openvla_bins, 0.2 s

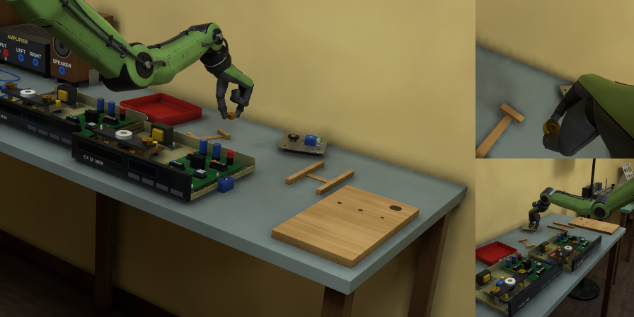R -15 -112 1941, -9 93 36, 83 -13 54, 10, tips 16 30 124, 16 64 125, 6 45 62, -11 43 56. Base. Camera 682, 8 -93 -37

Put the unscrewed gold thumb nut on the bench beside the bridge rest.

130 151 138 129 124 127 0 128 128 128 128 128 128 128 128 128 128 128 128 128 128 128
